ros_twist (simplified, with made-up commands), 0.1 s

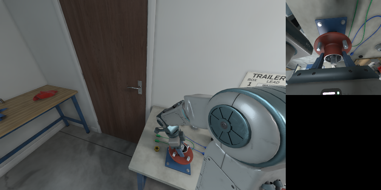R 351 -29 124, -12 -48 -87, 97 -23 0, 59. Base. Camera 14 157 668, 85 7 -53, 8 -100 0

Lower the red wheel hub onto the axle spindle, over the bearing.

twist: {linear: {x: 0.000, y: 0.000, z: 0.000}, angular: {x: 0.00, y: 0.00, z: 0.00}}
gripper: {position: 0.074}
cmd_vel: {linear: {x: 0.000, y: 0.000}, angular: {z: 0.00}}
